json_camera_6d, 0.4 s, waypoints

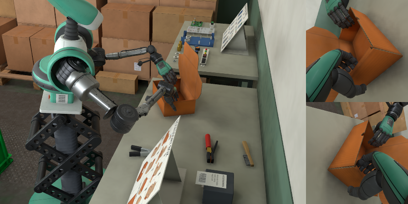R 106 19 1861, 41 71 58, -20 -54 81, 47, tips 15 16 124, 21 78 126, 4 77 126, -12 78 121, -27 80 109. L 96 -110 2087, 46 75 48, -25 -41 88, 47, tips 15 -16 124, 21 -77 125, 4 -78 125, -12 -78 122, -28 -80 109. Base. Camera 993, 2 -87 -49
{"right": {"position": [0.106, 0.019, 1.861], "rotation": [-0.888, 0.453, 0.081, -0.204, -0.545, 0.814], "gripper": 0.047, "thumb": [0.015, 0.016, 0.124], "index": [0.021, 0.078, 0.126], "middle": [0.004, 0.077, 0.126], "ring": [-0.012, 0.078, 0.121], "little": [-0.027, 0.080, 0.109]}, "left": {"position": [0.096, -0.110, 2.087], "rotation": [-0.853, 0.522, -0.006, -0.255, -0.407, 0.877], "gripper": 0.047, "thumb": [0.015, -0.016, 0.124], "index": [0.021, -0.077, 0.125], "middle": [0.004, -0.078, 0.125], "ring": [-0.012, -0.078, 0.122], "little": [-0.028, -0.080, 0.109]}, "base": [0.000, 0.000, 0.000]}

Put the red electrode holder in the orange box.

{"right": {"position": [0.106, 0.009, 1.856], "rotation": [-0.888, 0.453, 0.081, -0.204, -0.545, 0.813], "gripper": 0.047, "thumb": [0.015, 0.016, 0.124], "index": [0.021, 0.078, 0.126], "middle": [0.004, 0.077, 0.126], "ring": [-0.013, 0.078, 0.121], "little": [-0.027, 0.080, 0.109]}, "left": {"position": [0.096, -0.119, 2.082], "rotation": [-0.853, 0.522, -0.006, -0.255, -0.407, 0.877], "gripper": 0.047, "thumb": [0.015, -0.016, 0.124], "index": [0.021, -0.078, 0.126], "middle": [0.004, -0.078, 0.125], "ring": [-0.012, -0.078, 0.122], "little": [-0.028, -0.081, 0.109]}, "base": [0.000, 0.000, 0.000]}
